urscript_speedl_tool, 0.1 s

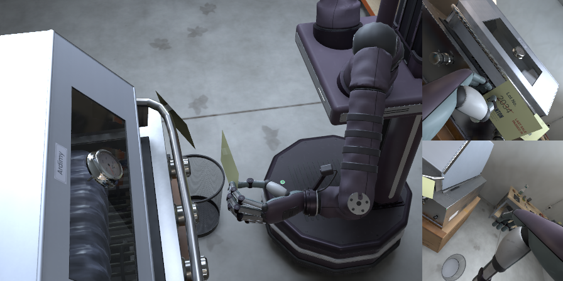R -32 825 1413, 0 100 0, -99 0 -16, 114, tips 15 -24 137, 21 109 141, 4 109 141, -13 110 136, -28 111 118. L 53 1008 828, -77 1 63, 63 -2 77, 0, tips 18 -56 129, 20 -64 140, 3 -66 142, -12 -81 136, -27 -83 121. Camera 2099, -1 73 69, 100 1 0

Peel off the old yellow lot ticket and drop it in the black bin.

speedl(in_tool([0.000, 0.000, 0.000, 0.00, 0.00, 0.00]), a=5) # right
rq_move(0) # right
set_thumb([0.000, 0.000, 0.000]) # right
set_index([0.000, 0.000, 0.000]) # right
set_middle([0.000, 0.000, 0.000]) # right
set_ring([0.000, 0.000, 0.000]) # right
set_little([0.000, 0.000, 0.000]) # right
speedl(in_tool([0.000, 0.000, 0.000, 0.00, 0.00, 0.00]), a=5) # left
rq_move(255) # left
set_thumb([0.005, 0.012, 0.012]) # left
set_index([-0.001, 0.017, -0.001]) # left
set_middle([0.005, 0.034, -0.003]) # left
set_ring([0.000, 0.000, 0.000]) # left
set_little([0.000, 0.000, 0.000]) # left
